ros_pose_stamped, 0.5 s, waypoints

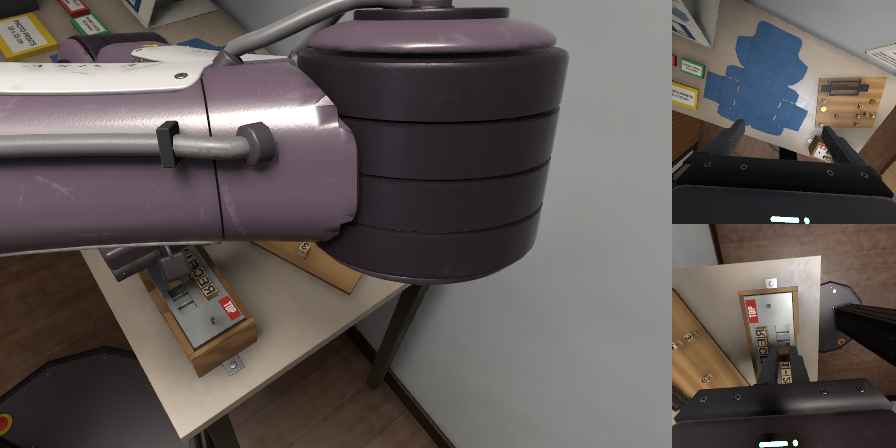R 267 -182 119, 0 0 -100, -98 20 0, 15. L 571 153 396, 0 0 -100, 9 -100 0, 110. Base. Camera 145 -501 635, 51 34 -79, 64 -76 8
right_pose: {position: {x: 0.2674, y: -0.1824, z: 0.1187}, orientation: {x: -0.632, y: 0.775, z: 0.000, w: 0.002}}
right_gripper: {position: 0.0149}
left_pose: {position: {x: 0.5712, y: 0.1531, z: 0.3955}, orientation: {x: -0.999, y: -0.045, z: 0.002, w: 0.001}}
left_gripper: {position: 0.1100}
base: {forward: 0.0000, left: 0.0000, turn_left: 0.000}

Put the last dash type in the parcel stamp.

right_pose: {position: {x: 0.2674, y: -0.1824, z: 0.1127}, orientation: {x: -0.629, y: 0.778, z: 0.001, w: 0.002}}
right_gripper: {position: 0.0000}
left_pose: {position: {x: 0.5709, y: 0.1531, z: 0.3957}, orientation: {x: -0.999, y: -0.040, z: 0.002, w: 0.002}}
base: {forward: -0.0005, left: 0.0004, turn_left: 0.000}
